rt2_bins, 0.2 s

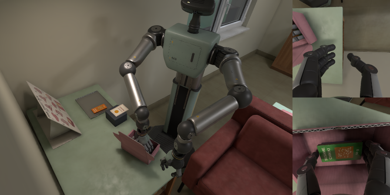R 554 1 808, 0 1 -100, -1 100 1, 123, tips 0 -71 145, 23 70 146, 0 70 147, -23 70 147. L 653 243 941, 2 -8 -100, 38 92 -7, 31, tips 0 25 145, 23 -24 146, 0 -24 146, -23 -23 147. Base. Camera 1141 348 1824, -65 -38 -65, -55 83 7

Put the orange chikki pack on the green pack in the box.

0 126 128 153 128 128 128 7 128 128 128 128 128 128 128 128 128 128 128 128 128 128 128 128 128 128 191 128 128 128 128 128 128 128 128 128 128 128 128 128 128 128
